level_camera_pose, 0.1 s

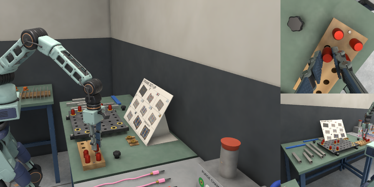R -210 572 1057, 0 100 0, -42 0 -91, 23. Base. Camera 1454, 0 29 96, 100 1 0
R447643514500600500458500409023 B500500500

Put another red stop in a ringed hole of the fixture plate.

R448634518500600500458500409000
